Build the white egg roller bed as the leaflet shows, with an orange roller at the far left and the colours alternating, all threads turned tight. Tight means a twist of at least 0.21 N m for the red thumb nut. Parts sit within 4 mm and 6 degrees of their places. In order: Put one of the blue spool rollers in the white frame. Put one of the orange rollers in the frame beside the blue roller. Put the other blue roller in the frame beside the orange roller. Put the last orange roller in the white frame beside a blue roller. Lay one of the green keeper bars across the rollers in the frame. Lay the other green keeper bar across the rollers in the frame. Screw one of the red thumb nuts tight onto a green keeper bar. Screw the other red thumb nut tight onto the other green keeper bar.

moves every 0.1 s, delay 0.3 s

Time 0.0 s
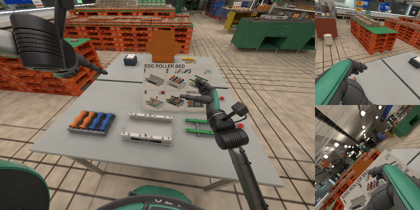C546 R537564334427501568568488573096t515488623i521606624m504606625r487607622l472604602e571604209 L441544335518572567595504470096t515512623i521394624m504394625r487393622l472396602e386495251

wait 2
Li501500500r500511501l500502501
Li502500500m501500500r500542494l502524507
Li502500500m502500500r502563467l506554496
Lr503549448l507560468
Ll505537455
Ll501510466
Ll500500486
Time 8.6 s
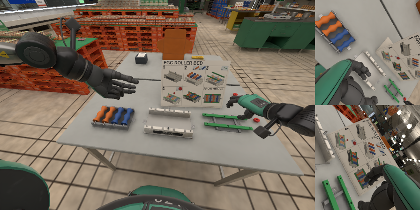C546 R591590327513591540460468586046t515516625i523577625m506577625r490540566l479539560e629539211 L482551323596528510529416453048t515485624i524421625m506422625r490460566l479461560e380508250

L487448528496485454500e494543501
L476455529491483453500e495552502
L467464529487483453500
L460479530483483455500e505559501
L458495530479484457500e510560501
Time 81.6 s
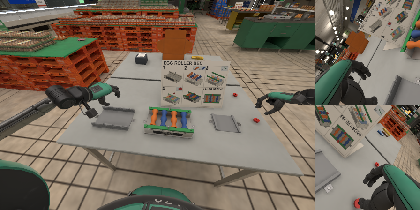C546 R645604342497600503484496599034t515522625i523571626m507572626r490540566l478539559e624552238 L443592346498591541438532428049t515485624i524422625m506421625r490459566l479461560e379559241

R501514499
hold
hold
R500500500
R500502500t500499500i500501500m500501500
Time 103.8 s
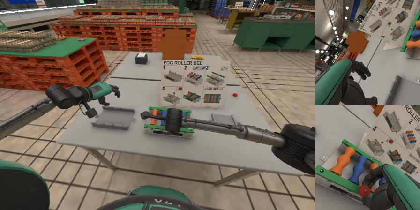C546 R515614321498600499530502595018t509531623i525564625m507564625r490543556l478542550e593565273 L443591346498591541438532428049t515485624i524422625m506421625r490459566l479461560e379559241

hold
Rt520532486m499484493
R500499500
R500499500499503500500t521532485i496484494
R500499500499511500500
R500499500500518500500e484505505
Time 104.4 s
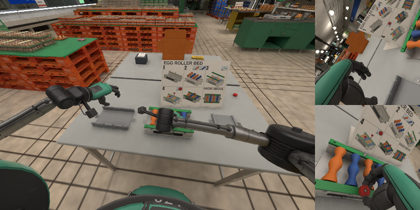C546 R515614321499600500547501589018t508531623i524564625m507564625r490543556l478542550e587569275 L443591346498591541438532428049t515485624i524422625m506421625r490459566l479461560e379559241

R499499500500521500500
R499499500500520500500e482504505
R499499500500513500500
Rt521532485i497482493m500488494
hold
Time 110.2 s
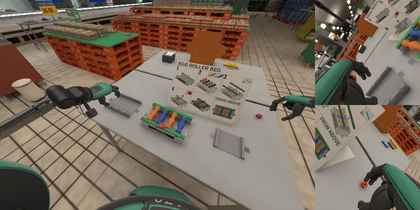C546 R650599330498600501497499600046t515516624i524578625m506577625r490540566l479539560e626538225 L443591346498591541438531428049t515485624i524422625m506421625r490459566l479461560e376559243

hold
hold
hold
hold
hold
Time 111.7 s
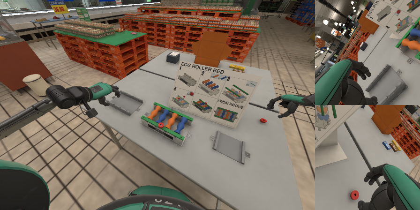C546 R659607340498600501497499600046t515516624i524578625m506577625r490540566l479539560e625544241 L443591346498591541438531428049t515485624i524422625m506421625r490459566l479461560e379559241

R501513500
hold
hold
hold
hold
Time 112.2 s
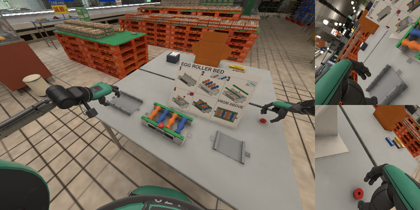C546 R661619342498600502497498600046t515516624i524578625m506577625r490540566l479539560e620552249 L443591346498591541438531428049t515485624i524422625m506421625r490459566l479461560e379559241

hold
hold
R500499500
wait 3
R500507500t501501500
R500515499t501508500i500496500m500497500r500500499l500500499
R500516499t500502500i500498500m500498500r500500501l501500500
R500513500t500506500i500497500m500497500r500500499
R500510500t500498500i500499500m500499500r500500501
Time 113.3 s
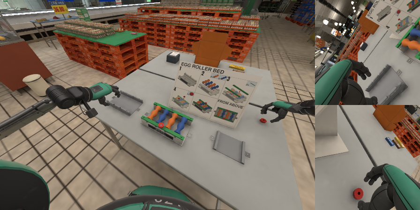C546 R661620342498600502497498600046t515517624i524578625m506577625r490540566l479539560e620552250 L443591346498591541438531428049t515485624i524422625m506421625r490459566l479461560e379559241

R499507500
R500503500i500501500
hold
R500500500
hold
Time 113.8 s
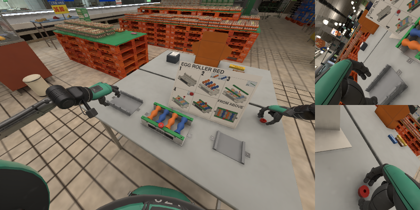C546 R661627342498600502497498600039t515520624i524574625m506574625r490540566l479539560e617555253 L443591346498591541438531428049t515485624i524422625m506421625r490459566l479461560e379559241

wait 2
R500499500t500504500i500496500m500496500
R500499500500499500500
Rt500504500i500496500m500496500
R500500500500500500500t500503500i500496500m500496500
Rt500503500i500496500m500496500
R500499500t500503500i500496500m500496500
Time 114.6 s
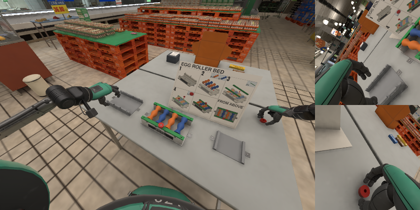C546 R661627342498600502497498600035t515522624i524572625m506571625r490540566l479539560e617556253 L443591346498591541438531428049t515485624i524422625m506421625r490459566l479461560e379559241

Rt500503500i500496500m500496500
R500500500t500503500i500496500m500496500
Rt500499500i500501500m500496500
Ri500501500m500498500
Rt500507498i499497499m500499499r500500499l500500499
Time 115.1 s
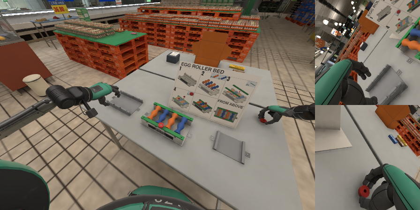C546 R661627342498600502497498600026t515526624i524567625m506566625r490540566l479539560e617556254 L443591346498591541438531428049t515485624i524422625m506421625r490459566l479461560e379559241

R500497500t501514497i499493498m500497498r500500497l500500497
R499485499500499500500t500509498i500496499m500498499
R498470498500496500500t501508499i500495499m500497499r500500497l501500497
R494459494500491501500t501510498i499494499m500496499r500500497l501501497e515479482
R487456490500488501500t501511497i499493498m500495498r500500497
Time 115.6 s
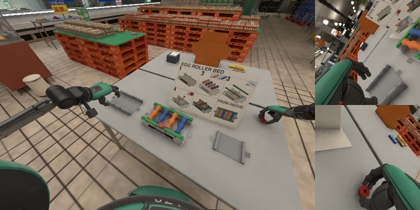C546 R661627342498600502497498600023t515527624i523566625m506564625r490540565l479539559e617555253 L443591346498591541438531428049t515485624i524422625m506421625r490459566l479461560e379559241

R477462482500486500500t502512497r500500497l500500498
R468472475500485500500t502514497i499492498m500494498r500500497l500500498
R462483470499486501500t502515496i498491498m500493498l500500498
R459492468499487502500r500501498l500501498
R458497467500488502500
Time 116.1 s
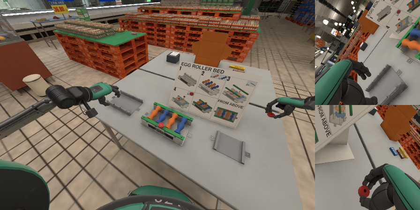C546 R655607337499600502480498598022t515528624i524565625m506563625r490540560l479540554e625546240 L443591346498591541438531428049t515485624i524422625m506421625r490459566l479461560e379559241

R457499468500488501500r499501498l500501499
R457500469500487501500
R456500471499487501500
R453500475499486501500r500502499l500501499
R451500481500486501500
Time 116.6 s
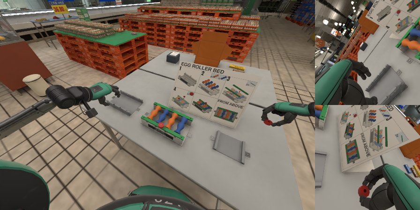C546 R634602320499600501457498590021t515528624i523565625m506563625r490541557l479541552e630537219 L443591346498591541438531428049t515485624i524422625m506421625r490459566l479461560e379559241

R449500488500486502500
R448500494499485501500
R448499501500485501500t502513497i499492498m500495498
R448499507500486501500t502510497i499494498m500496498
R450500513500487500500
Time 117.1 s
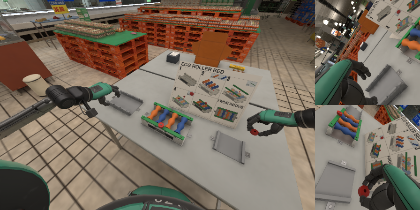C546 R608602309498600501435498576021t515528624i523565625m506563625r490543556l478542551e630532211 L443591346498591541438531428049t515485624i524422625m506421625r490459566l479461560e379559241

R451500518500487500500
R452499522500488501500e494520541
R454500525500489501500e491517543
R456499528501489500500t502511497
R457500529501489500500t502513497i499492498m500495498
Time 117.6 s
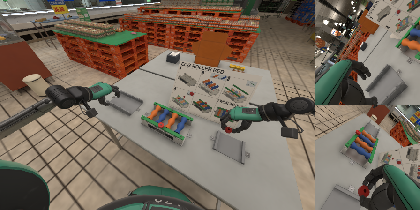C546 R580603313499600500417499556022t515527624i523565625m506563625r490543556l478542550e629540224 L443591346498591541438531428049t515485624i524422625m506421625r490459566l479461560e379559241

R458500530500489500500t502515497
R458500531500489500500t501516496i499491498m499494498
R458500531501489500500
R458500531501490500500e467506543
R458499531501491500500
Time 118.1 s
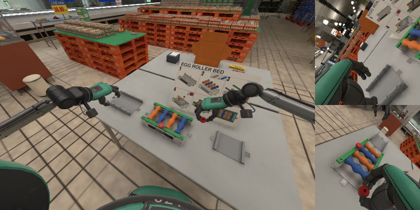C546 R555603328498600499407499537021t516528624i523565625m506563625r490543556l478542550e621550249 L443592346498591541438531428049t515485624i524422625m506421625r490459566l479461560e379559241

R459500531501492500500
R461501529501491500500
R466502525501490500500
R478506515501492500500
R491510506501495500500
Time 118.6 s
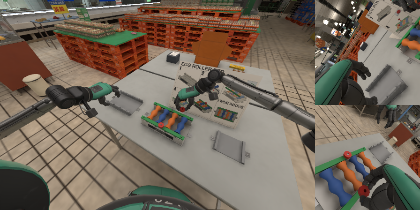C546 R532603345498600499402498519021t515528624i524565626m505563625r490543556l478542550e601554273 L443591346498591541438531428049t515485624i524422625m506421625r490459566l479461560e379559241

R499508501t502512497m500495498
Rt502509498i499493498m501497499
hold
hold
R500501500t501510497
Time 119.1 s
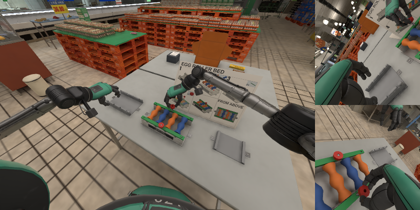C546 R522606352498600499400498507021t515528624i524565626m505563625r490543556l478542550e587556281 L443591346498591541438531428049t515485624i524422625m506421625r490459566l479461560e379559241

R500503501
R500504501
R500505500
R500505499
R500505499
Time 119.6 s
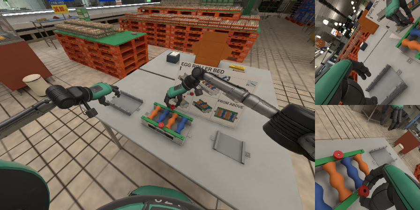C546 R522607353498600500400498507022t515527624i524565625m506563625r490543556l478542550e587556281 L443591346498591541438531428049t515485624i524422625m506421625r490459566l479461560e379559241

R500505500
R500504500
R500503500
R501502500500501500500
R501501500500508500500e508497497
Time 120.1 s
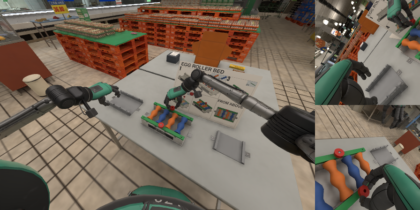C546 R522610353498600500400498507022t515527624i524565625m506563625r490543556l478542550e586557281 L443591346498591541438531428049t515485624i524422625m506421625r490459566l479461560e379559241

R501500500500516500500
R501500500500526499500t502511497m499496498
R501501500500534499500t502510498
R501500500500539500500t502511498
R501500499500542501500t502513497i499492498e514508487
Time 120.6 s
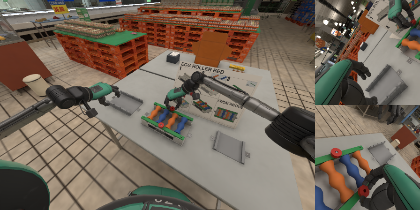C546 R522611353498600500402498519022t515527624i524565625m506563625r490543556l478542550e590557279 L443591346498591541438531428049t515485624i524422625m506421625r490459566l479461560e379559241

R500501499500546500500t502515496i499491497m500495498e502526486
R500500499500550500500t503515496e491532490
R500500499500553500500
R500500499500556500500
R500500499500557499500
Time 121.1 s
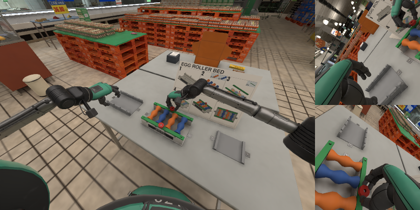C546 R523611352499600499440500580021t514528624i524565625m506563624r490543556l478542550e597561273 L443592346498591541438531428049t515485624i524422625m506421625r490459566l479461560e379559241

R499500499500556499500e458509516
R499500499500545499500
R499499499499524499500
hold
hold
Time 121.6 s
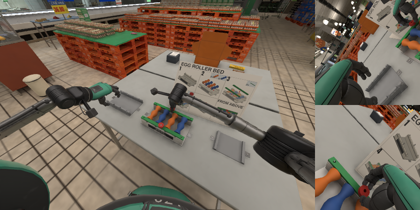C546 R523612352497600500538501593021t514528624i524565625m506562624r490543556l478542550e583571276 L443592346498591541438531428049t515485624i524422625m506421625r490459566l479461560e379559241

hold
R498500502500499500500t503508498i499495499m500497499
R497500505500498500500t500501500i500499500m500499500
R496500506500497500500t500499500i500501500m500501500
R496500507500497500500t501500500i500503500m500502500
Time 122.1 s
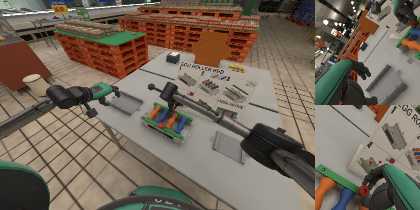C546 R523612351498600499556502583021t514528624i524565625m506563624r490543556l478542550e577571277 L443592346498591541438531428049t515485624i524422625m506421625r490459566l479461560e379559241

R496500509500496500500t502500500i500504500m500503500
R497500511500494500500
R499500514500492500500t503503499
R503500517500490500500t503505499
R508500515500489500500t502507499
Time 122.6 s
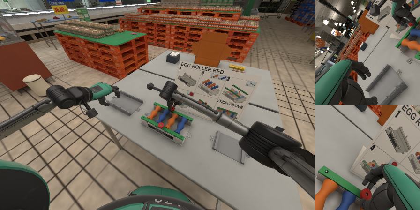C546 R522612354498600499552502586029t512522625i524567625m505565624r490543556l478542550e576570278 L443592346498591541438531428049t515485624i524422625m506421625r490459566l479461560e379559241

R513500511500488500500t500508499
R516500505500488500500t497508498
R516501498500489500500t494505499
R512501491500489500500t493500499
R507500486500488500500t496498500
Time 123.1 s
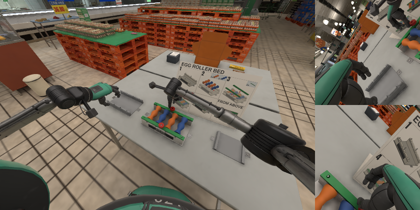C546 R523612361498600499535502594029t520524624i524568625m505566625r490543556l478542550e578568279 L443592346498591541438531428049t515485624i524422625m506421625r490459566l479461560e379559241

R500501484500488500500t497495501e518499492
R494500485500488500500t499495501
R488500488500489500500t501493502
R484500492500489500500t502493502
R482500498500489500500t505495502
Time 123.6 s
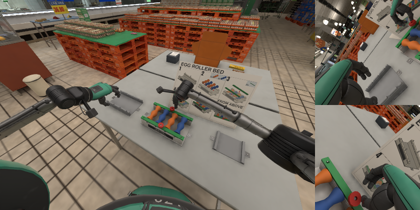C546 R528612357498600500514501599022t512530622i524568625m505566625r490543556l478542550e588568274 L443591346498591541438531428049t515485624i524422625m506421625r490459566l479461560e379559241

R481500504500489501500t506498501
R485500511500489501500t507501500
R491500515500489500500t506504500
R498499516500489500500t504507499
R504499515500489500500t501509499
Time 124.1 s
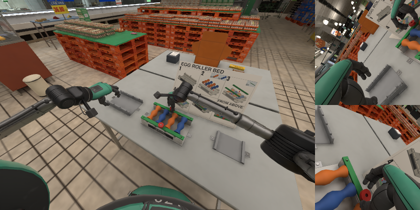C546 R520612354498600499492500600034t511518625i524568625m505566625r490543556l478542550e588568274 L443591346498591541438531428049t515485624i524422625m506421625r490459566l479461560e379559241

R510500512500489500500t498509498
R515500507500489500500t495507499
R517500500500489500500t493503499
R515500493500489500500t492499500
R511501486500489500500t494495501
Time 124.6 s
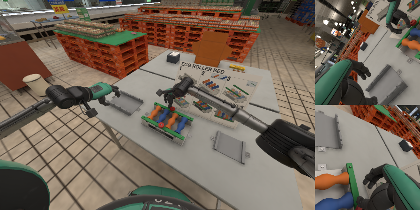C546 R518611361498600499471500596027t521525624i524568625m505566625r490543556l478542550e586566277 L443591346498591541438531428049t515485624i524422625m506421625r490459566l479461560e379559241

R505501483500489500500t497493501
R497501482500488500500t499492501
R491500484500488500500t501493501
R486500489500489500500t504495501
R483499494500489500500t506498501
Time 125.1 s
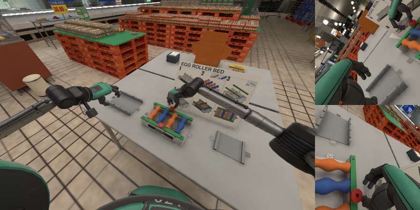C546 R524611357498600499452500588023t511529623i524568625m505566625r490543556l478542550e593565273 L443591346498591541438531428049t515485624i524422625m506421625r490459566l479461560e379559241

R482499500499489500500t507501501
R483500507500489500500t506505500
R487500512500489501500t504508500
R494499515500489501500t501510499
R502499516501489500500t498510499
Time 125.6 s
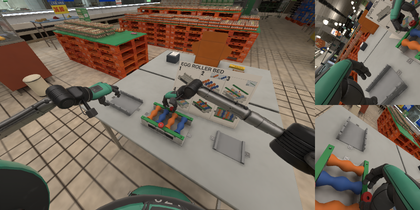C546 R517612353499600499434500575036t513516625i524568625m505566625r490543556l478542550e592565274 L443591346498591541438531428049t515485624i524422625m506421625r490459566l479461560e379559241

R509500514501489500500t495507499
R514500508500489500500t493502499
R516500502500489500500t494499500
R515500495500489500500t496496500
R514501489500489500500t497493501
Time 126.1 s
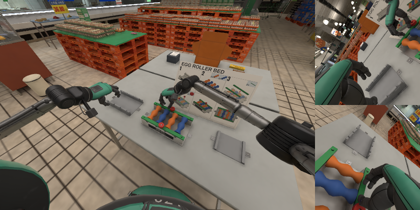C546 R515611359498600500420499559024t518529624i524568625m505566625r490543556l478542550e586564278 L443591346498591541438531428049t515485624i524422625m506421625r490459566l479461560e379559241

R509501484500488500500t499492501e510499495
R502500482500488500500t501492502
R495500482499489500500t504493502
R488500485499489500500t506497501
R484499491500489500500t505500500
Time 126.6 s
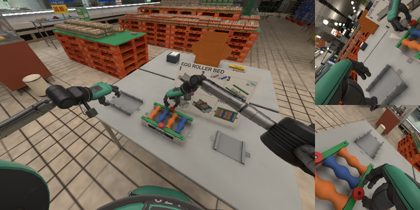C546 R521612355498600500409498541024t509528623i524568625m505566625r490543556l478542550e589564276 L443592346498591541438531428049t515485624i524422625m506421625r490459566l479461560e379559241

R483499497500489500500t505504500
R484499503500489500500t503507499
R486499509500489500500t501510499
R492499513500489500500t497511498
R499499516501489500500t493510499
